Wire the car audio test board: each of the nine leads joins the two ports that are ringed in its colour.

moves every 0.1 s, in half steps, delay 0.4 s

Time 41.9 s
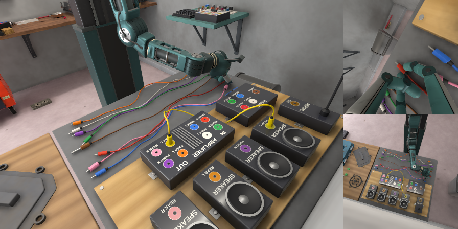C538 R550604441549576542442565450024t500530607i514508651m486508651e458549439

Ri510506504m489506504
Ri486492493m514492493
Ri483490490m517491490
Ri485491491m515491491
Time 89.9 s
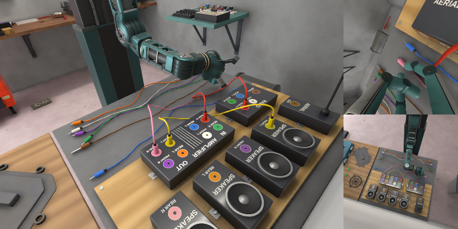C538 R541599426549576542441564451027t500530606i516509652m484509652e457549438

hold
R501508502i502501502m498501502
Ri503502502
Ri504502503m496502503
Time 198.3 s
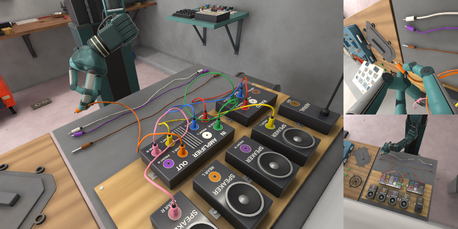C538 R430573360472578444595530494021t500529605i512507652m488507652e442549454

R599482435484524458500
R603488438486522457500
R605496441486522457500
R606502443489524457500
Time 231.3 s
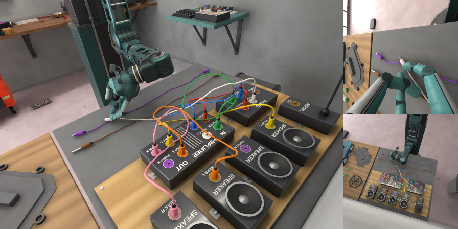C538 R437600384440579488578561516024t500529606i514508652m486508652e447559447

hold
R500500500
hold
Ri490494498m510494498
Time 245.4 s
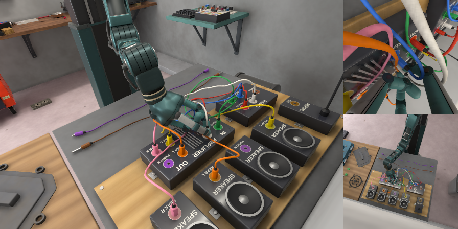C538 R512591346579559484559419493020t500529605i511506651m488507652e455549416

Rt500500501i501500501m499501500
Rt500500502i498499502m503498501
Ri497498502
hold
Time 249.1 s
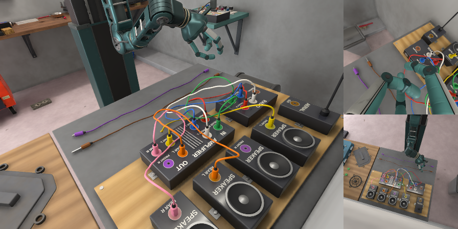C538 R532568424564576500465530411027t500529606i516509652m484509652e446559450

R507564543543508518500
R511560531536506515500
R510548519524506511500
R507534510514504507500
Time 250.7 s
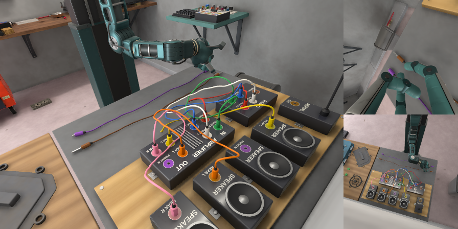C538 R534595448548577542442564449027t500529606i516509652m484509652e443559453

R510524508
R505518504
R502512503
R501508502i500500501
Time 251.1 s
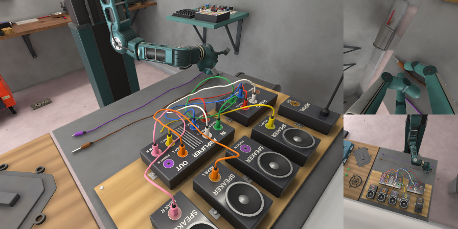C538 R540602453548577543443564449027t500529606i516509652m484509652e446559452

Ri501501502m498501502
Ri502501503m497502503
Ri504502503m496503503
Ri505503503m494503503
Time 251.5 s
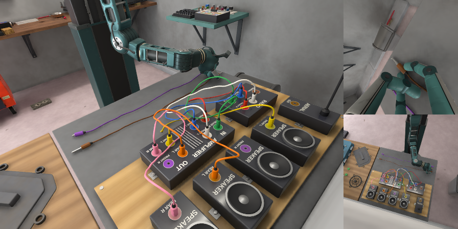C538 R540604453548577543443564449025t500529606i515508651m486508651e446559452

Ri501500503m499501503
Ri483490490m517490490
hold
R501508502i486492490m514492490
Ri487493492m513493492
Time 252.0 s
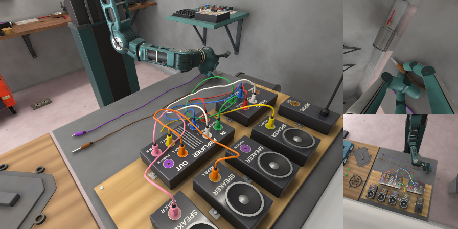C538 R540604453548576543443564449024t500529606i514508652m486508652e446559452

Ri487493492m513493492
Ri487493492
hold
hold
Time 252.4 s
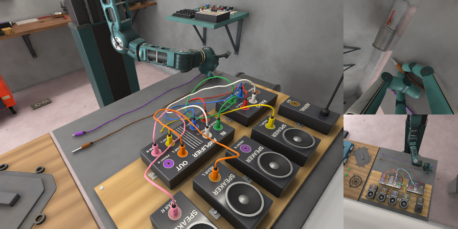C538 R540605453548577543443564449021t500529606i511507651m488507651e446559452

hold
R502486499494498502500
R502464496488494503500
R511434488477492505500
R521414477464490507500
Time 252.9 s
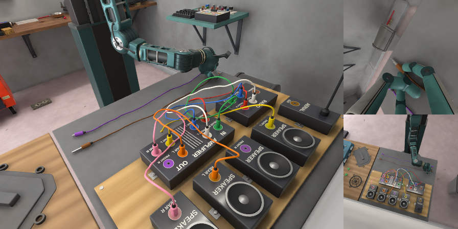C538 R540605453548577543443564449021t500529606i511507651m488507651e446559452

R529404467456488510500
R536402460452488510500
R540408455450488511500
R540416452449488514500
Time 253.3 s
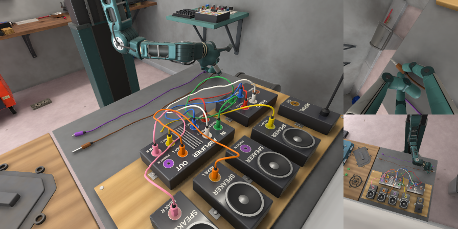C538 R542595451544583534444555439021t500529606i511507651m488507651e449559450

R540426448449488517500
R539436443450488519500
R538454437451488520500
R537468433452490522500
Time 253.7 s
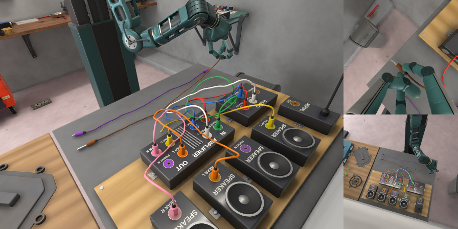C538 R549576441536593506447525419021t500529606i511507651m488507651e467555445

R533486430454490525500
R529502428455490530500
R524518427457490533500
R523528430458492535500
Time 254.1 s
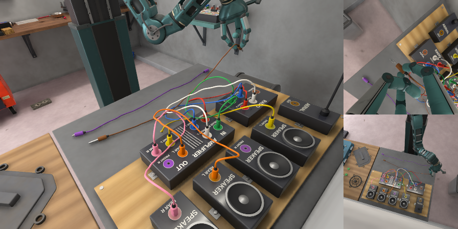C538 R557564428523594474454487412021t500529606i511507651m488507651e487546442

R518544433461494535500
R514554441463494534500
R508556457468494528500
R505552475477496520500
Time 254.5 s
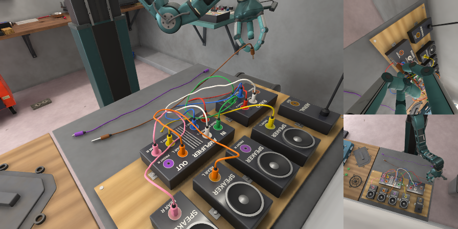C538 R563565411506584446467450420021t500529606i511507651m488507651e498537442

R502542489486496512500
R501528497493498507500
R497516499
R500508500498500501500
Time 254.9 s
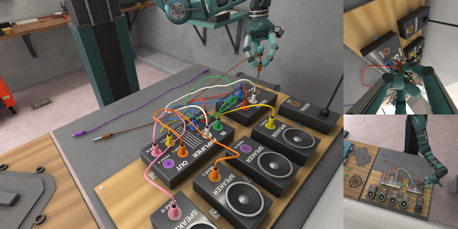C538 R565575400490567426485426435021t500529606i511507651m488507651e504532443

hold
hold
hold
hold
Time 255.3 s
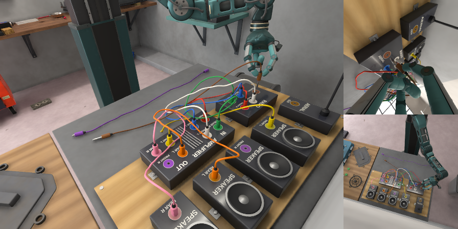C538 R565580399488563423489422438021t500529606i511507651m488507651e505531443

R497510499497500499500
R497518499
R497518499497500499500
R500514500
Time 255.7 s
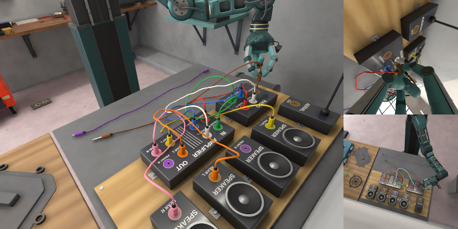C538 R565580399488562423489422439021t500529606i511507651m488507651e505531443

R500512500
R500508500
R500504500
hold
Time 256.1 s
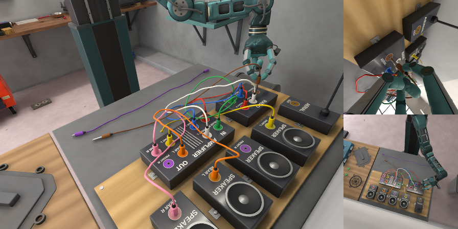C538 R565583399488561421489421440021t500529606i511507651m488507651e504532444

hold
R500502500
R500506500
R500508500
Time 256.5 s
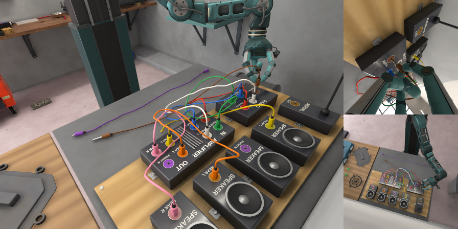C538 R565584399488561421489421440021t500529606i511507651m488507651e505531444

R498512501
R500514500
R498516501
R497518499
R499520498
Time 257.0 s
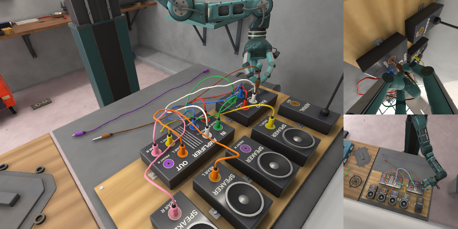C538 R565586399488561421489421440021t500529606i511507651m488507651e505531444

R499518498
R497522499
R497526499
R496524498
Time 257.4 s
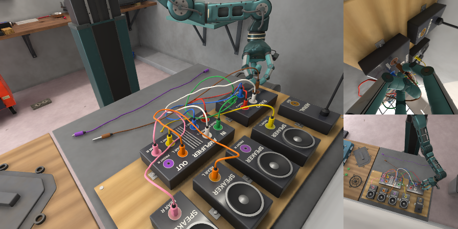C538 R565588399488560421488420441021t500529606i511507651m488507651e505531444

R496520498
hold
hold
Rt500500499i504502499m495503500
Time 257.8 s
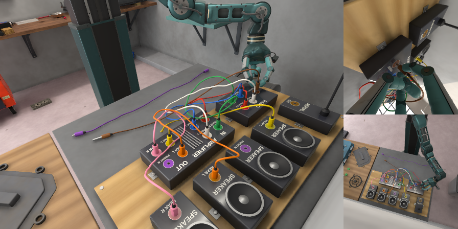C538 R565590399488560421488420441020t500529606i511506650m488507650e506530444

Ri508505499m492505499
Rt500500501m492505499
Rt500500501i508505498
Ri504502501m500500501
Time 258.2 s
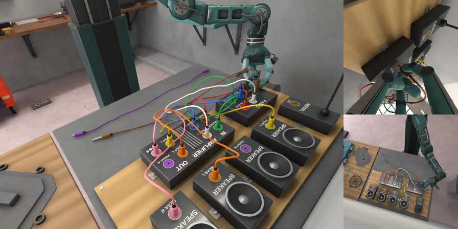C538 R565591399489560421488420441020t500529606i511506650m488507650e505530444

Ri499500503m502499503
Ri495497502m504498502
Ri496498502m503498502
Rm502499501
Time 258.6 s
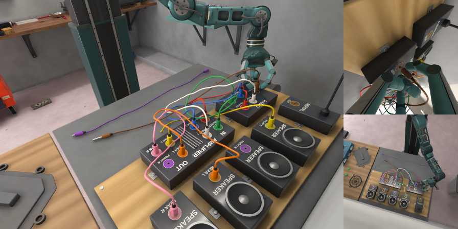C538 R564592398488561421489421440033t500530606i520511648m481511649e505531444

Ri499499502
hold
hold
R501472497499500503500
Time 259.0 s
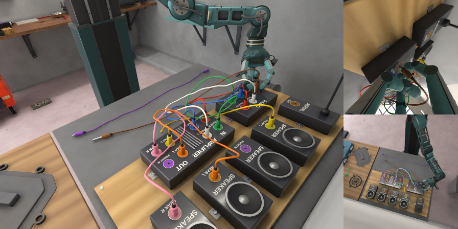C538 R564592398488561421489421440028t500530606i516509651m484509652e505531444

R500448493
R501458494i499500499
hold
hold
hold
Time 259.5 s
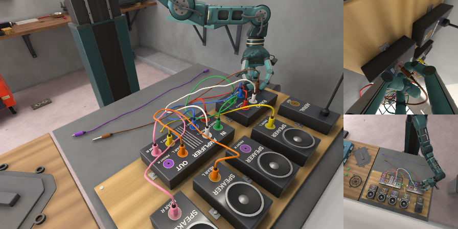C538 R565588398488560421490420440027t500530606i516509653m485509652e505531444

Ri491495499m509495499
Ri484491491m516491491
Ri484491490m517490490
Ri484491489m516491489
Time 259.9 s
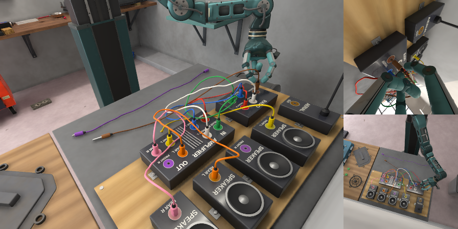C538 R564585398487561421490420440026t500529606i515509652m485509652e505531443

Ri484491489m516491489
R500500500
Rt500500499
Rt500499498
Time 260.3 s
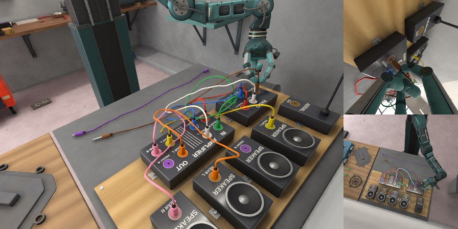C538 R564585398487560421490420440017t500530606i509505650m491505650e505531443

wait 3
R499506498
R499514498
R499520498501500502500
R497526499
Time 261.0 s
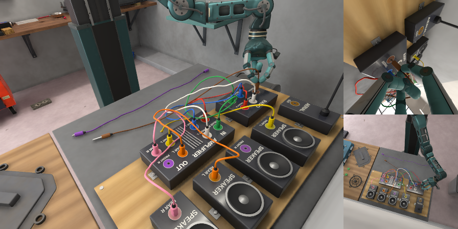C538 R564585398487560421490420440016t500529604i508505650m491505650e505531443

R496532498
R496538498
R496534498t500500499
R496532501
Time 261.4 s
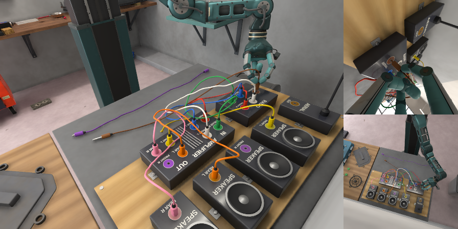C538 R565586397488560421489420441016t500528605i508505649m491505649e506530443

R496532501
Rt500500501
Rt500501501
hold
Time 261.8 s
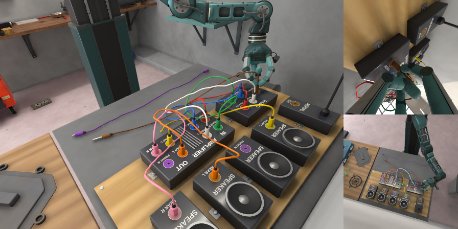C538 R565588397488559421489420442016t500528604i508505649m491505649e506529443

Rt500501502i501500498m501500497
Ri508504499m492504499
Ri508505499
Rt500499498i508505498m492505498
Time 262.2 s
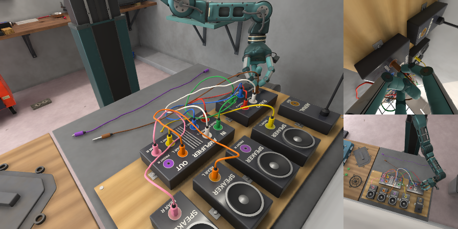C538 R565589397488559420489420442016t500529605i508505649m491505649e507529443

Ri507504499m495503500
Ri501501503m499500503
Ri495497503m505497503
Ri493496502m505497502
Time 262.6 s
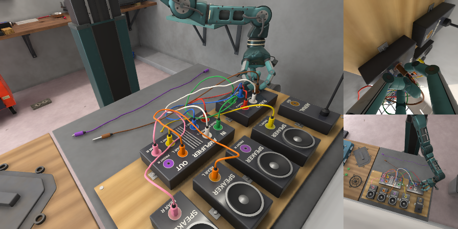C538 R565593397487560421490420440029t500530606i517510647m483510647e506529443

Rt500500501i496498502m503499502
Ri499499502
Rt500501502i500500502
Rm500500501
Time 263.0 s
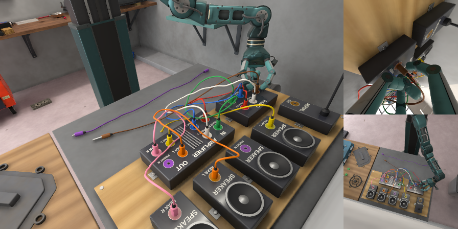C538 R564592397487561421490420440027t500529604i516509650m484509650e506529443

hold
R501498502
R503490515
R506476534502500499500
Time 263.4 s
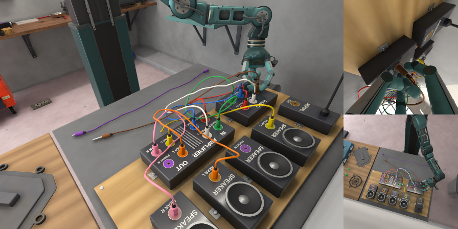C538 R564592397487561422490420440027t500529606i516509652m484509652e506529443

R509442561512500497500
R513410575521498498500
R513404542514484510500
R512416492500470522500
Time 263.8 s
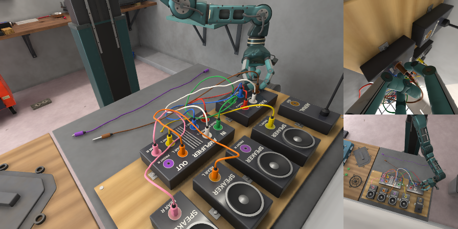C538 R565590401487561422490421440027t500530606i516509652m484509653e506530445

R504442437490462528500
R495466401488460532500
R484484381489460531500
R478490378491462530500
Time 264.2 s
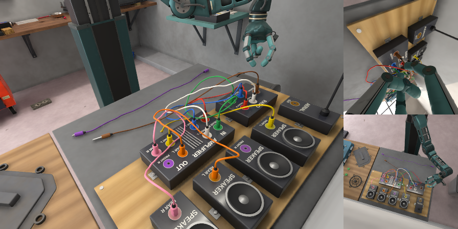C538 R567574410491567427498426432027t500530606i516509652m484509653e506530447

R465496382492464532500
R458496384493464533500
R448498388494466535500
R440496394494466535500
